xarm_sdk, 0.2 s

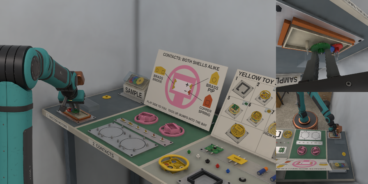R 543 606 842, 39 49 -78, -78 62 0, 15. Camera -146 -917 1513, 53 78 -34, 83 -56 1
arm.set_servo_cartesian([542.7, 606.1, 842.5, -179.7, 38.7, -128.3])
arm.set_gripper_position(114)

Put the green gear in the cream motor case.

arm.set_servo_cartesian([552.1, 610.6, 875.0, -179.7, 38.6, -128.3])
